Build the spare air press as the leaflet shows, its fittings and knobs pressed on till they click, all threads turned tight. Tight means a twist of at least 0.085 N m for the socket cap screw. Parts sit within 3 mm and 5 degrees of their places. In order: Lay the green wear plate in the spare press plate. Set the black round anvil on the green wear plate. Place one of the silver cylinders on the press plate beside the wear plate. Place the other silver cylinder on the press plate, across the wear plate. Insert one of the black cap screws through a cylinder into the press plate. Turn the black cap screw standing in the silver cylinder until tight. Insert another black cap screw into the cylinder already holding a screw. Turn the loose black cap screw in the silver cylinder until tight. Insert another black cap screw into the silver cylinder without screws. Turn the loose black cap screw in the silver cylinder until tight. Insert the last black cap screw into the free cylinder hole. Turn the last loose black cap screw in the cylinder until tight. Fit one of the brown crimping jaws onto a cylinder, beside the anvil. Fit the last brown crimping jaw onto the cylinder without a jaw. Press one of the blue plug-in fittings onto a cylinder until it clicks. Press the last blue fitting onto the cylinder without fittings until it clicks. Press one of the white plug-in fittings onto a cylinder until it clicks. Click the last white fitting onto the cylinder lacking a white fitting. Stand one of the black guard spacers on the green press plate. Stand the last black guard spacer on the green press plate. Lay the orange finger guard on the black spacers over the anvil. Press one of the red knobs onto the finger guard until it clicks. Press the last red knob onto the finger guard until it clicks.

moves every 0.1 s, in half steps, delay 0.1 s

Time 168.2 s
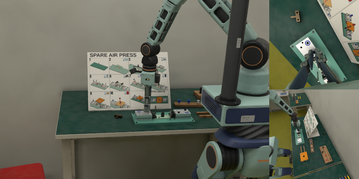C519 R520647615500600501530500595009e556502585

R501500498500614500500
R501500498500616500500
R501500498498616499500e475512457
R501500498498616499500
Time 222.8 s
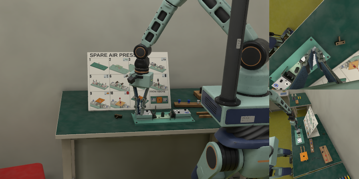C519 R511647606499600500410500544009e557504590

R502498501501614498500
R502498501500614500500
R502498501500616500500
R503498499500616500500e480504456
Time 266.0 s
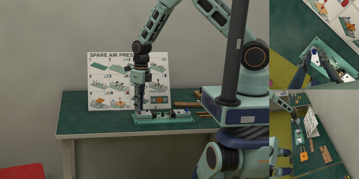C519 R510645613499600499544501590024e550505578

R502480501
R507462505
R533460519
R561468535500500500505
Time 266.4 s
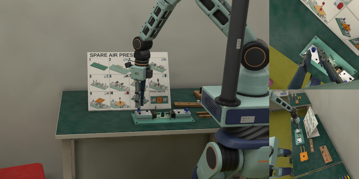C519 R511640614499600499544501590024e552502577

R582482546
R588496549501500498500
R589502551
R589502551
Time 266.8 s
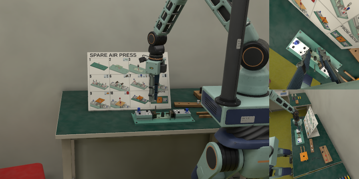C519 R529636624499600500544501590029e562496582

R591500552e534490532
R589500551
R589500551
R591500552
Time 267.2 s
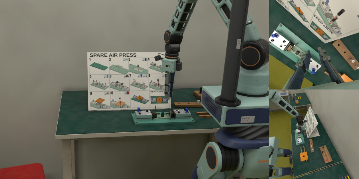C519 R549637635499600499544501590029e570494590

R589500551
R590500549
R592500550
R589500551503500499500
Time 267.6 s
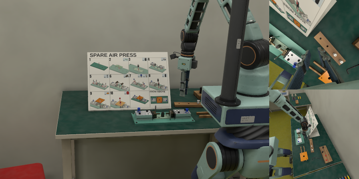C519 R569636647499600499544501590029e580493598

R583502549
R577506544e527510529
R555518530501500498500
R527530514
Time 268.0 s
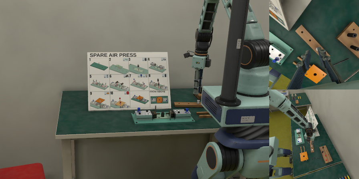C519 R588638657499600500544501590029e589496607

R507520505
hold
R498500499
hold
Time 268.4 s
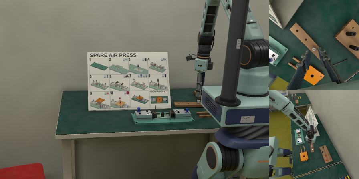C519 R589641658500600500544500590029e589497609

hold
hold
R500520500
R499538502
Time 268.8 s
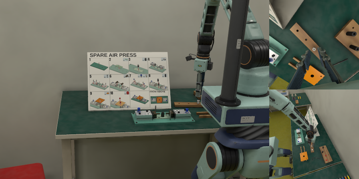C519 R588641658500600500544500590029e589497609

R499544502
R500536500
R501520498
R500506500
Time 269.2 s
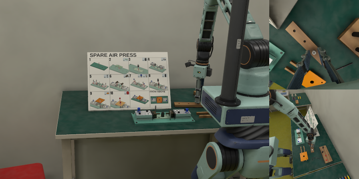C519 R588650658500600500544500590029e588502615

hold
R500500500500500500472
hold
hold
hold
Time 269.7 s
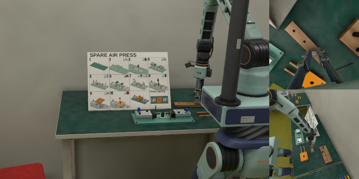C519 R588650658500600500544500590019e588503615

hold
hold
hold
hold
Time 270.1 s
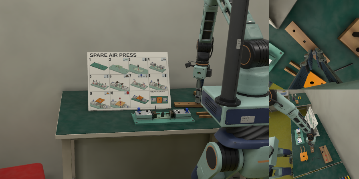C519 R588650658500600500544500590011e588503615

R500478500
R499454497
R491430490
R482420477
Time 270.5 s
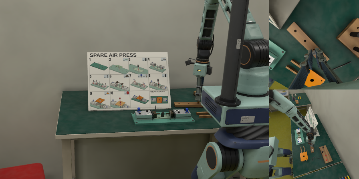C519 R588645658500600500544500590011e589500612

R461440453
R440470431499500497500
R432492421
R428498419501500498500
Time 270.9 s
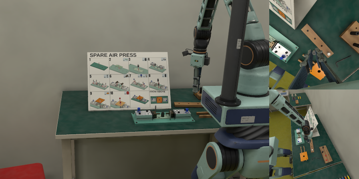C519 R580633648500600501544499590011e587490598

R430500420
R430502420e467492449
R435508424
R440516431500500500500
